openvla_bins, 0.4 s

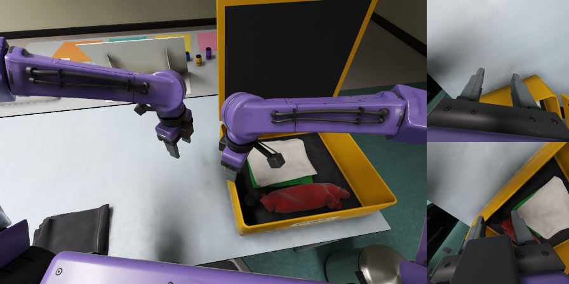R 61 72 522, 1 59 81, 46 -72 52, 52. L -98 12 566, 0 58 82, 46 -72 51, 52. Base. Head 6 54. Camera 643, 0 -58 -81

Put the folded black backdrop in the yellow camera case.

128 128 128 128 128 128 141 128 128 128 128 128 128 141 128 128 170 128 128
